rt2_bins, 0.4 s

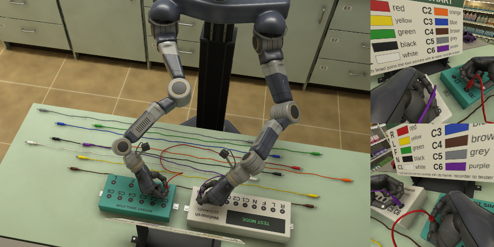R 657 -81 70, -21 75 -63, 98 18 -11, 1, tips 13 35 106, 18 57 108, 6 45 63, -10 43 56, -22 42 51. L 668 38 83, -13 -66 -74, -98 21 -1, 1, tips 17 -35 106, 19 -57 108, 6 -45 62, -10 -43 55, -22 -42 51. Base. Camera 1362 103 1427, -60 -10 -80, -18 98 1

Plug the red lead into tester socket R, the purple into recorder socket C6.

0 127 129 121 128 128 128 254 128 130 127 128 127 127 128 128 128 128 128 128 128 128 128 128 128 120 128 128 128 255 129 125 127 129 130 126 128 128 128 128 128 128 128 128 128 128 128 128
